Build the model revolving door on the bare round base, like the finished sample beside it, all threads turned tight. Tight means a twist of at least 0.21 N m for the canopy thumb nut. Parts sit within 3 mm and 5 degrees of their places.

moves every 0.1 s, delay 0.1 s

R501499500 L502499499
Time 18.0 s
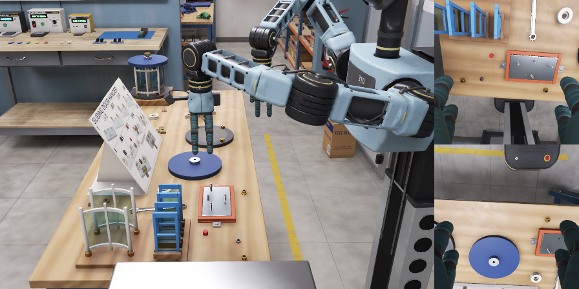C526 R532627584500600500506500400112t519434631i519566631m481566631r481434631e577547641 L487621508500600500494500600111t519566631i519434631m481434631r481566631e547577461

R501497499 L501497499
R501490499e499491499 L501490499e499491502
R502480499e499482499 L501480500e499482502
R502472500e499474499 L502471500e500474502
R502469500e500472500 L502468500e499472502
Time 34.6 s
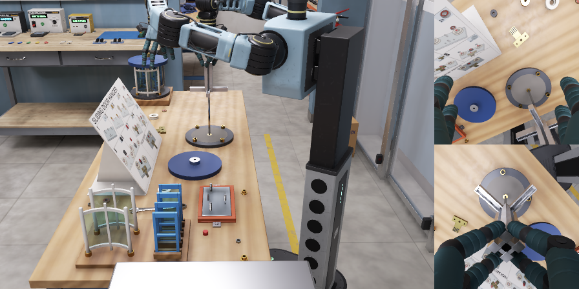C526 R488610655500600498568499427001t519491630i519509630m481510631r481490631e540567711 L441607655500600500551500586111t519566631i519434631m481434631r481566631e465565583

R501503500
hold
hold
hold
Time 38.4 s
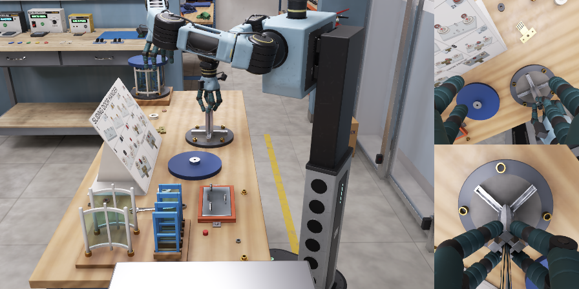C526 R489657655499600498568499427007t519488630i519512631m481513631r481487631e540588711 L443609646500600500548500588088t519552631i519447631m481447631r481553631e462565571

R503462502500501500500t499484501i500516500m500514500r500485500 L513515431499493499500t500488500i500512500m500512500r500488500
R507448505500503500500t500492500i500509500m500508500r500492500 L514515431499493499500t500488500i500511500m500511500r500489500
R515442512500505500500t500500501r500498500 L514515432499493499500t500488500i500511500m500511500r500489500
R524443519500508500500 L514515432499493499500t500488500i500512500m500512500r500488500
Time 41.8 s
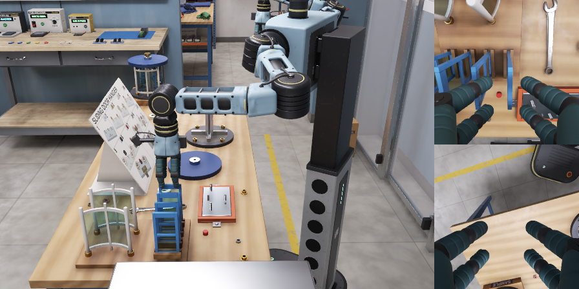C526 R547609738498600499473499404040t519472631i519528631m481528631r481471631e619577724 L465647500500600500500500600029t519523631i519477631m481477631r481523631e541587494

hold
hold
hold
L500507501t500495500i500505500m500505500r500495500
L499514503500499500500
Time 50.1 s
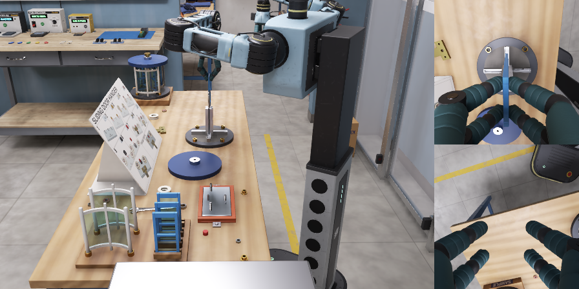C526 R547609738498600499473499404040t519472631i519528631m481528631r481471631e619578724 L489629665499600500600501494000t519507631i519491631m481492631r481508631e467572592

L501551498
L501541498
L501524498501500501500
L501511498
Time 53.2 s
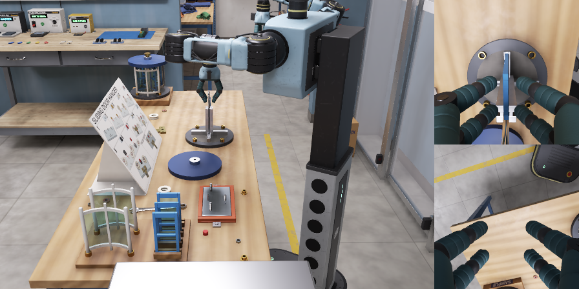C526 R547609738498600499473499404040t519472631i519528631m481528631r481471631e619578724 L489648665498600500600502495025t519521631i519480631m481480631r481520631e467581593

L491446469499492500500
L488455455499488500500
L484471442499485499500
L482486435499483499500
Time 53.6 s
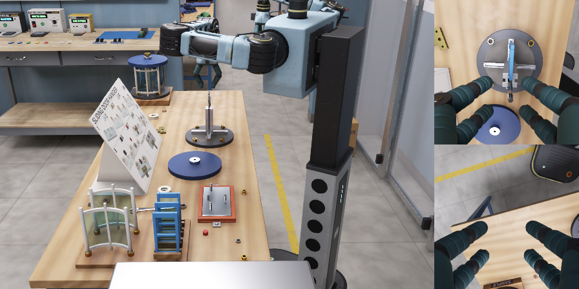C526 R547609738498600499473499404040t519472631i519528631m481528631r481471631e619578724 L486631658498600500600502502030t519523631i519477631m481477631r481523631e464573584

L480497431499482499500
L480503430499481500500e498500432
L481506430499481500500
L482507430499481500500
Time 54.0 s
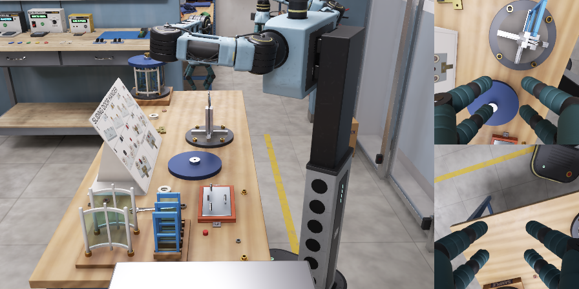C526 R547609738498600499473499404040t519472631i519528631m481528631r481471631e619578724 L479627636499600500598501522030t519523631i519477631m481477631r481523631e460572562

L482507430499481500500
L483507429499481499500
L484507429499481499500
L485507429499481500500
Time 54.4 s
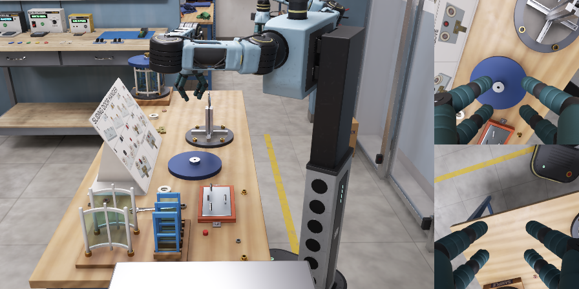C526 R547609738498600499473499404040t519472631i519528631m481528631r481471631e619578724 L473630614499600500591501543030t519523631i519477631m481477631r481523631e464574538

L487507428499481500500
L489507428499481500500
L491508428499481500500
L492508428498481500500
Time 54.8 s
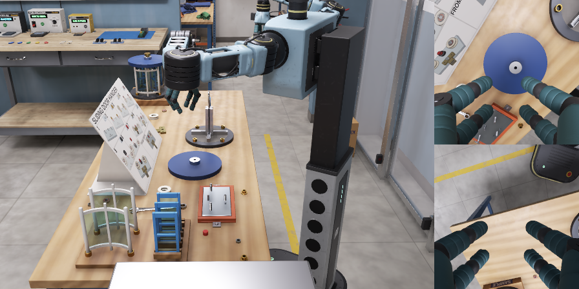C526 R547609738498600499473499404040t519472631i519528631m481528631r481471631e619578724 L467632591499600500579501561030t519523631i519477631m481477631r481523631e478578515

L493507428498481500500
L495507428499482500500
L497507428499482500500e567509474
L498507428499481500500e564510481
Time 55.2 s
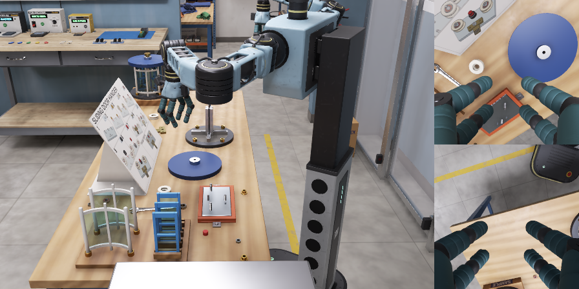C526 R547609738498600499473499404040t519472631i519528631m481528631r481471631e619578724 L464634568499600500565501576030t519523631i519477631m481477631r481523631e499581499

L500507428499481500500e562510487
L502507427499481499500e558507492
L503507427499481500500e553505497
L504507427499481500500e547503500
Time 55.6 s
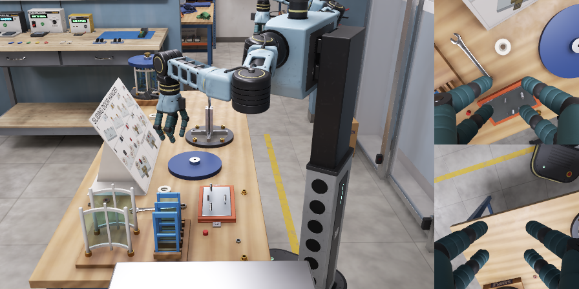C526 R547609738498600499473499404040t519472631i519528631m481528631r481471631e619578724 L463636544500600500547500588030t519523631i519477631m481477631r481523631e520584493

L505507428499481500500e540501502
L505507427499482500500e534501503
L505507427499482500500e526501504
L505507427499482500500e521500503
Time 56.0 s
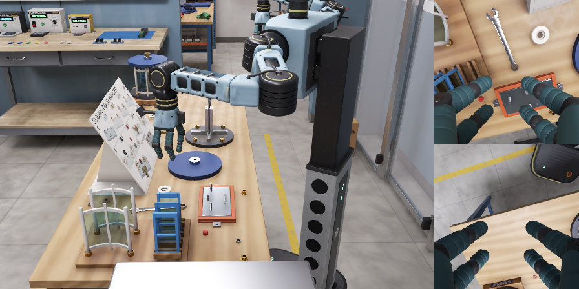C526 R547609738498600499473499404040t519472631i519528631m481528631r481471631e619578724 L463639521500600500527500596030t519523631i519477631m481477631r481523631e534585493

L505507428498481500500e514501503
Re499502501 L505509432499482500500e508501501
L504515449499486500500e504502501
L503521468500492500500e501503500
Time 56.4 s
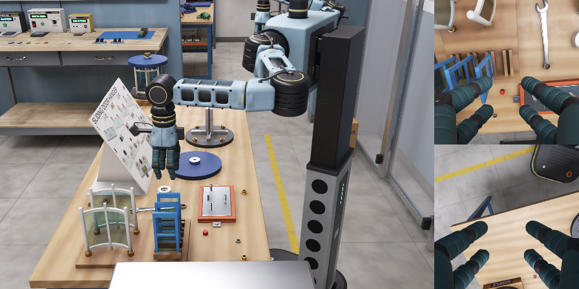C526 R547609738498600499473499404040t519472631i519528631m481528631r481471631e619577724 L464641497500600500507500600030t519523631i519477631m481477631r481523631e540585494

L502518485
hold
hold
hold
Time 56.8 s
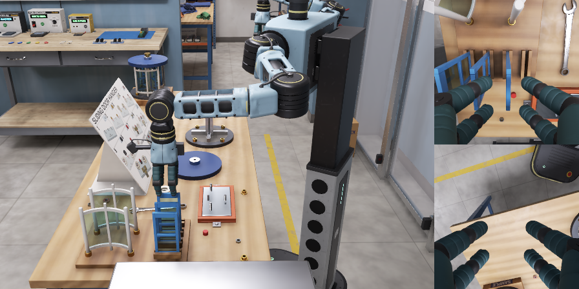C526 R547609738498600499473499404040t519472631i519528631m481528631r481471631e619578725 L464647489500600500500500600030t519523631i519477631m481477631r481523631e540586494

hold
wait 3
L501500501
hold
hold
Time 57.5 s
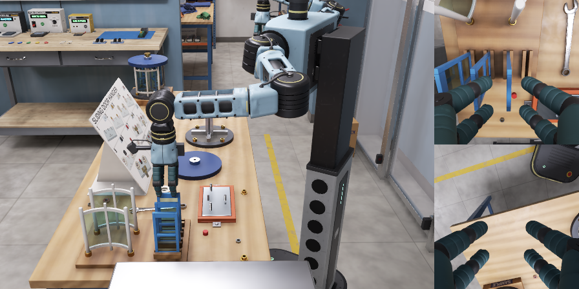C526 R547609738498600499473499404040t519472631i519528631m481528631r481471631e619578725 L464647489500600500500500600030t519523631i519477631m481477631r481523631e540586494

hold
L500507501t500495500i500505500m500505500r500495500
L500514501
L501519501t500495500i500505500m500505500
L501517501500500501500t500495500i500505500m500505500r500495500
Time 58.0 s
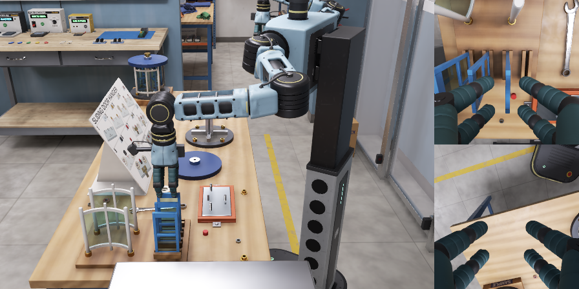C526 R547609738498600499473499404040t519472631i519528631m481528631r481471631e619578725 L464649490500600500500500600024t519520631i519480631m481480631r481520631e540586494

L501511500t500495500i500505500m500505500r500495500
Lt500495500i500505500m500505500
Lt500495500i500505500m500505500r500495500
Lt500495500i500505500m500505500r500495500
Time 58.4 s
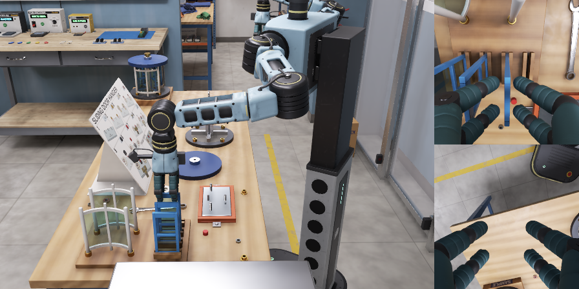C526 R547609738498600499473499404040t519472631i519528631m481528631r481471631e619578725 L464653490500600500500500600012t519514631i519485631m481485631r481515631e540587494

L500500500t500495500i500505500m500505500
Lt500495500i500505500m500505500r500495500
Lt500499500i500501500m500505500r500495500
Lt500499499i500503499m500502499r500499499
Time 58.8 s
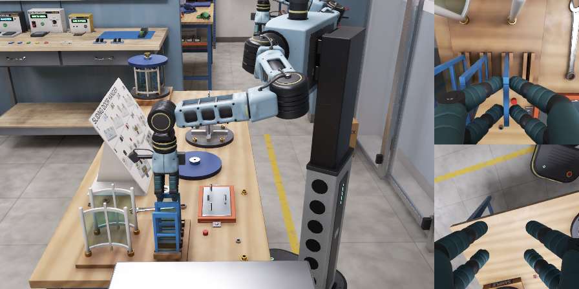C526 R547609738498600499473499404040t519472631i519528631m481528631r481471631e619578725 L464653490500600500500500600003t519509632i519490632m481490632r481510631e540587494

Lt500491495i500514493m500514493r500488494
L501498500t500483492i500525486m500524486r500477487
L501485501t500479488i500531480m500530480r500471481e502502501
L501470504500499500500t500480489i500530481m500529481
L500458516500495500500r500472482
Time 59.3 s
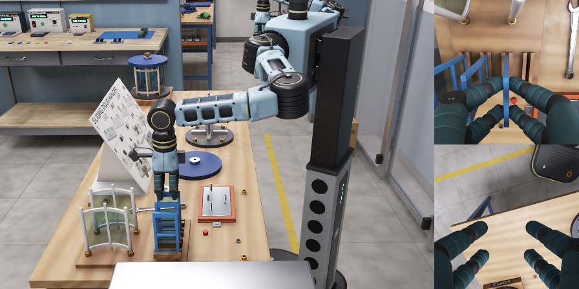C526 R547609738498600499473499404040t519472631i519528631m481528631r481471631e619578725 L464651490500600500500500600000t519507630i519491631m481492631r481508630e540587494

L499455531500491500500
L498464548500487500500e495497499
L497476560500484500500e491499498
L496485567501482499500e484503497
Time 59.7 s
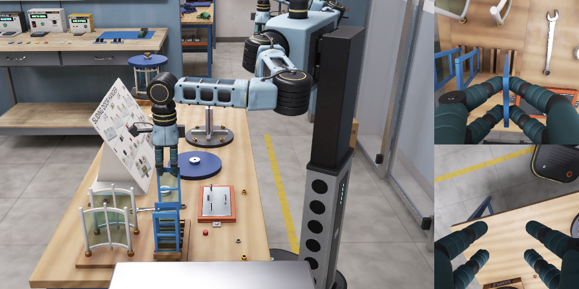C526 R547609738498600500473499404040t519472631i519528631m481528631r481471631e619577724 L464638500499600499489501599000t519507630i519491631m481492631r481508630e541585494

L496489569501481499500
L496490570501480500500
L497491570501480500500
L498491570501480500500e460497498
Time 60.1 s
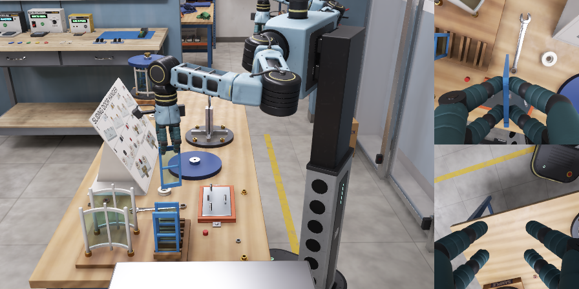C526 R547609738498600500473499404040t519472631i519528631m481528631r481471631e619577724 L463634523499600499468501595000t519507630i519491631m481492631r481508630e534585493

L499491570501481500500e454498500
L501491570501481500500e448498504
L502491570501481500500e443494508
L504491570501480500500e440493512
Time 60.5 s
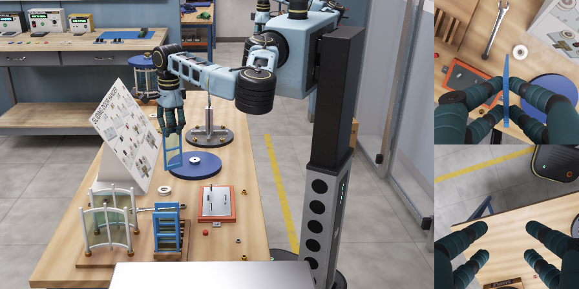C526 R547609738498600500473499404040t519472631i519528631m481528631r481471631e619578724 L463631546499600499448501586000t519507630i519491631m481492631r481508630e520584493

L506491570501480500500
L509491569501480500500
L511490569501480500500
L513490569502480500500
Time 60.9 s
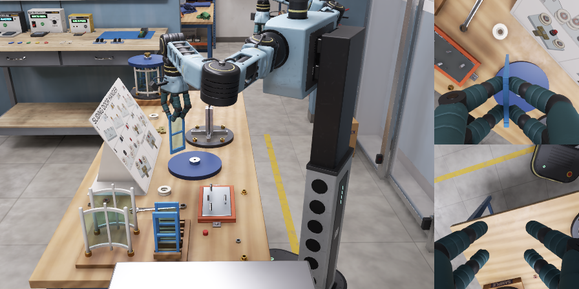C526 R547609738498600500473499404040t519472631i519528631m481528631r481471631e619578724 L465628569499600498430501572000t519507630i519491631m481492631r481508630e499581499

L514490569502480500500
L516491568502481500500
L518491568501481499500e447484559
L520491567501481499500e454481564
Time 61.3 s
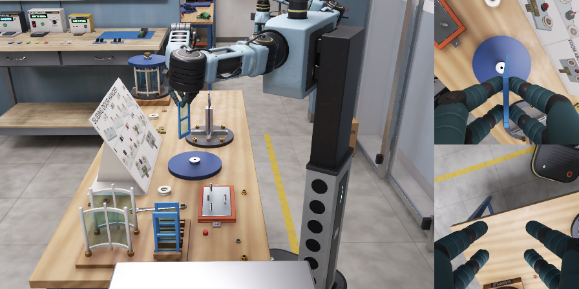C526 R547609738498600500473499404040t519472631i519528631m481528631r481471631e619578724 L470625592499600499416500555000t519507630i519491631m481492631r481508630e479577514

L522490567501480500500e460482568
L523491566501480500500e468483570
L524491566501480500500
L524491566501481500500
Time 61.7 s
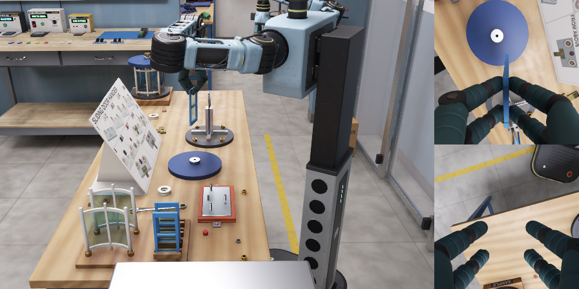C526 R547609738498600500473499404040t519472631i519528631m481528631r481471631e619577724 L477622614500600499406500535000t519507630i519491631m481492631r481508630e465571536

L523491566501481500500
L523491565501481500500
L522493562502482500500
L517503546502486500500
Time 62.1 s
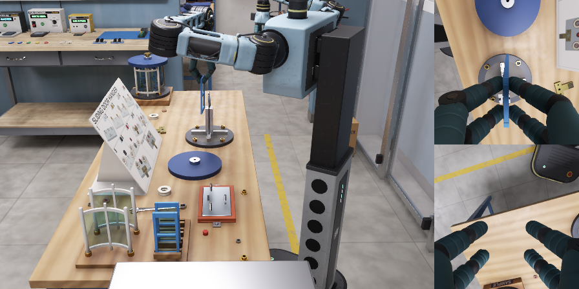C526 R547609738498600499473499404040t519472631i519528631m481528631r481471631e619578724 L484619635500600498401500514000t519507630i519491631m481492631r481508630e461567560

L511513528502491500500
L505515511
hold
hold
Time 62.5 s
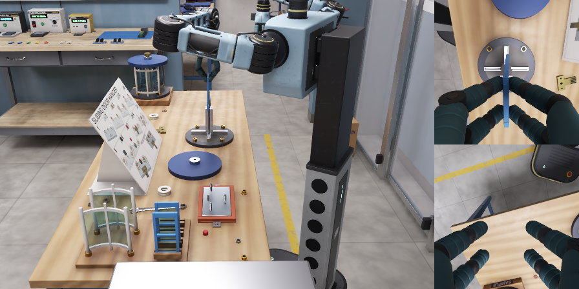C526 R547609738498600499473499404040t519472631i519528631m481528631r481471631e619578724 L488622645500600499400500504000t519507630i519491631m481492631r481508630e462567573

hold
hold
L501500497500501499500
L501500495500502498500
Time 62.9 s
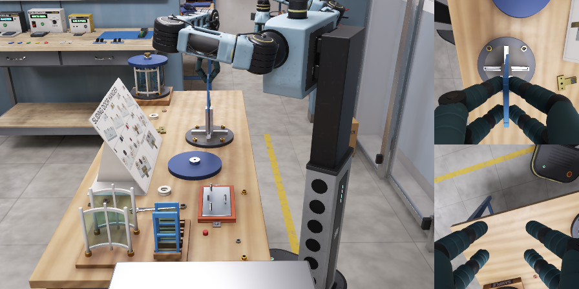C526 R547609738498600499473499404040t519472631i519528631m481528631r481471631e619578724 L488622645500600500400500503000t519507630i519491631m481492631r481508630e462567573

L501501495t500482490
hold
L501501498500500499500
hold
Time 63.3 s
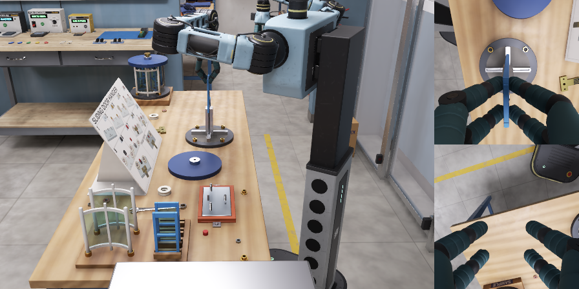C526 R547609738498600499473499404040t519472631i519528631m481528631r481471631e619578724 L488623644502600500400502505000t519507630i519491631m481492631r481508630e461568572

L500502499
L500503498
L500505498
L501504498
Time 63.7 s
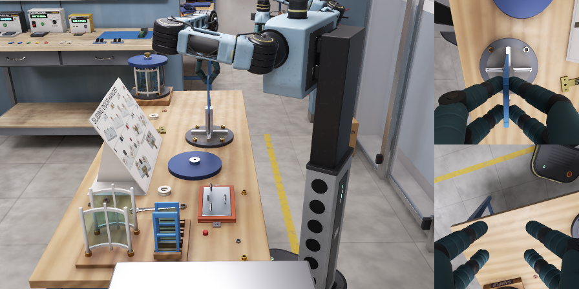C526 R547609738498600499473499404040t519472631i519528631m481528631r481471631e619578724 L488624645502600500400502505000t519507630i519491631m481492631r481508630e461568572

L501503498
hold
hold
hold
hold
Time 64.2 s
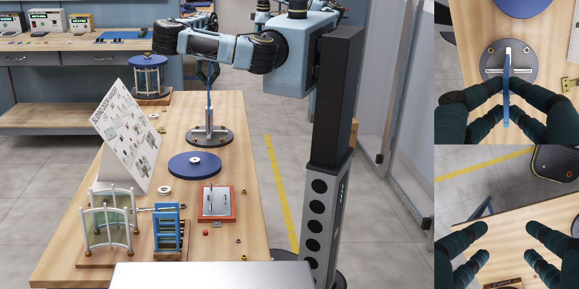C526 R547609738498600499473499404040t519472631i519528631m481528631r481471631e619578724 L488625644502600500400502505000t519507630i519491631m481492631r481508630e461569572

hold
L500499498
L500499497
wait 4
L500515499
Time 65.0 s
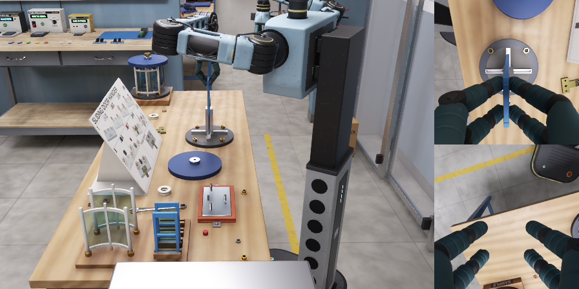C526 R547609738498600499473499404040t519472631i519528631m481528631r481471631e619578724 L488625644502600500400502505000t519507630i519491631m481492631r481508630e461569572

L500530499
L500547499
L500554499
L501551498
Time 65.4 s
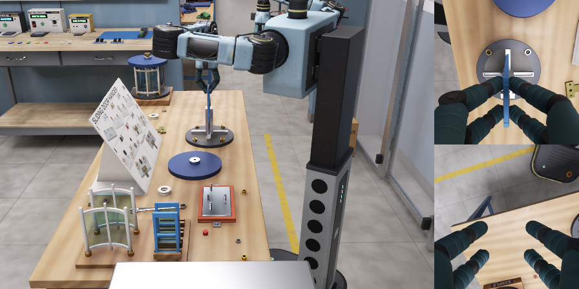C526 R547609738498600499473499404040t519472631i519528631m481528631r481471631e619578724 L488635644502600499400502505000t519507630i519491631m481492631r481508630e461572573

L501541498e500516504
L501525498
hold
hold
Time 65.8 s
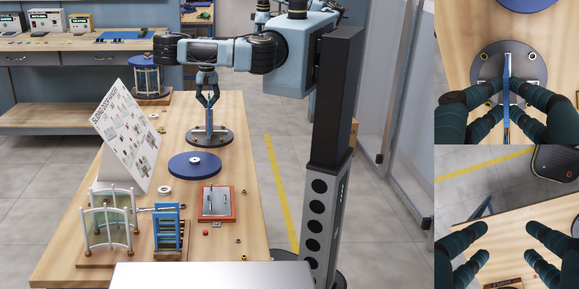C526 R547609738498600499473499404040t519472631i519528631m481528631r481471631e619578724 L488648644502600499400502505000t519507630i519491631m481492631r481508630e461578574

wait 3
L501500499
hold
L501501499
L500504499
L500507499
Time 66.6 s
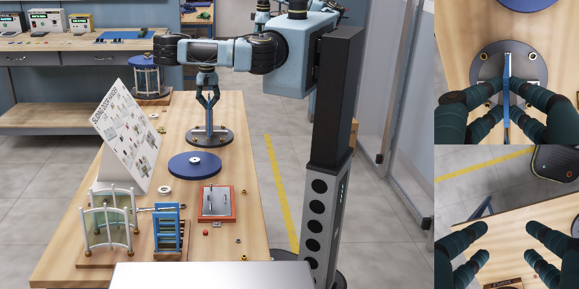C526 R547609738498600499473499404040t519472631i519528631m481528631r481471631e619578724 L488649644502600500400502505000t519507630i519491631m481492631r481508630e461579574

L500509498
L501509498
hold
hold
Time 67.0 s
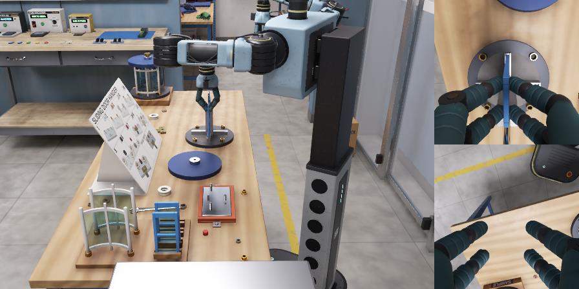C526 R547609738498600499473499404040t519472631i519528631m481528631r481471631e619578724 L488651644502600500400502505000t519507630i519491631m481492631r481508630e461580574

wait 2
Lt500491496i500517492m500516492r500485493
L500499499t500500499i500501500m500499500r500499500
L500498499t500502500i500498500m500498500r500502500
L500495498t500504500i500496500m500496500r500504500
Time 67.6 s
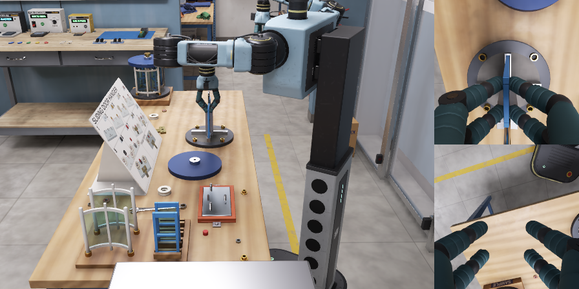C526 R547609738498600499473499404040t519472631i519528631m481528631r481471631e619578724 L488652644502600500400502505001t519508630i519491631m481491631r481509631e461580574

L500483497t500510500i500490499m500490499r500511499
L499470494501502500500t500514500i500487499m500487500r500514500
L495461480501506500500t500510500i500490500m500490500r500510500
L490462463500510500500
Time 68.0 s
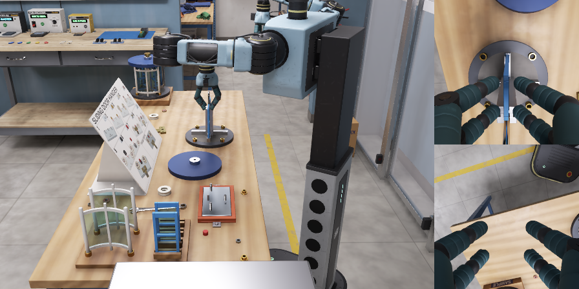C526 R547609738498600499473499404040t519472631i519528631m481528631r481471631e619578724 L488648644502600500400502505019t519518631i519482631m481483631r481518630e461578573

L485474445500514500500
L481487435499517500500
L480497430499518500500
L479501429499519500500e518502426
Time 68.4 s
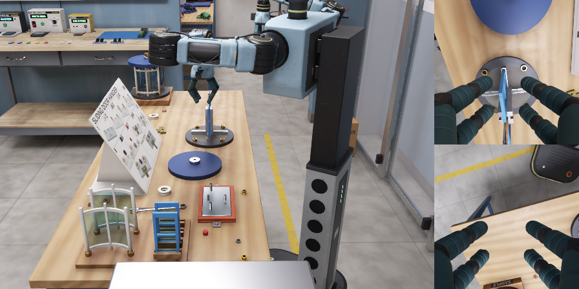C526 R547609738498600499473499404040t519472631i519528631m481528631r481471631e619578724 L483638630502600501402502519029t519523630i519477631m481477631r481523631e460574556

L480502429499519500500e525503426
L480502428499519500500
L481502428499519500500
L482503427499519500500
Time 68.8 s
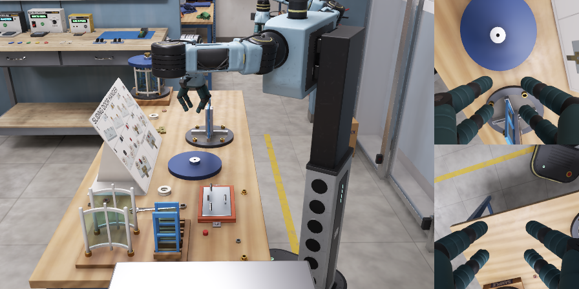C526 R547609738498600499473499404040t519472631i519528631m481528631r481471631e619577724 L475638607502600500408502540029t519523630i519477631m481477631r481523631e467576531

L484503427499519500500
L485503427499519500500
L487503426499519500500e566513453
L489503426499519500500e567515462
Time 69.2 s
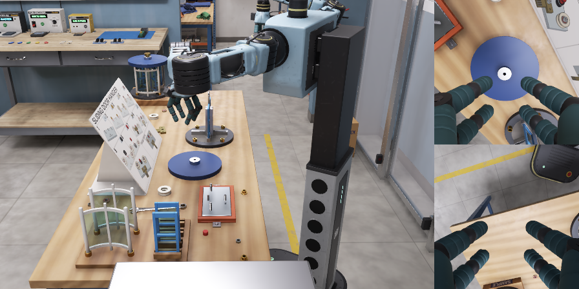C526 R547609738498600499473499404040t519472631i519528631m481528631r481471631e619577724 L469639583502600500419501558029t519523630i519477631m481477631r481523631e484579509

L491503426499519501500
L492502426499519501500
L495502426499520500500
L496502425498520500500e558505489
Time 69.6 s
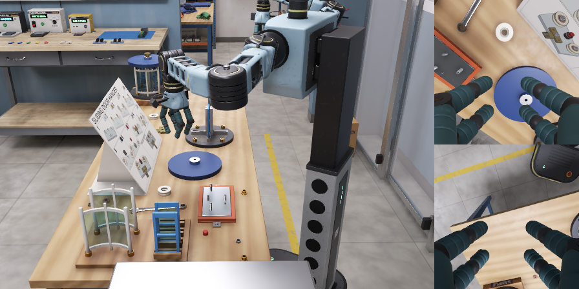C526 R547609738498600499473499404040t519472631i519528631m481528631r481471631e619578724 L465640560501600500433501574029t519523630i519477631m481477631r481523631e507583496

L498502425498519500500e553504494
L500503425498519500500e550506497
L502502425499519500500
L504503425499519500500
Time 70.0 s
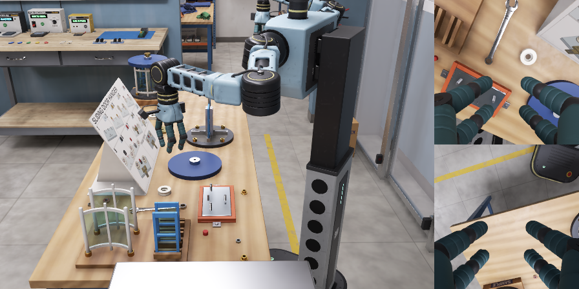C526 R547609738498600499473499404040t519472631i519528631m481528631r481471631e619578724 L463640535501600499451501587029t519523630i519477631m481477631r481523631e525585493

L505502425499519500500e532500503
L505502425499519500500
L505502425499519501500
L505503425499519501500e512497502
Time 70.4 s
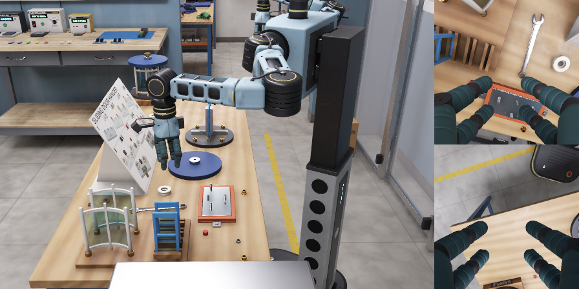C526 R547609738498600499473499404040t519472631i519528631m481528631r481471631e619577724 L463641511501600499471501596029t519523630i519477631m481477631r481523631e537585493

L506503426499519500500e506499501
L506504429499518500500e500500500
L505511446500514500500e499502500
L503518465500509501500
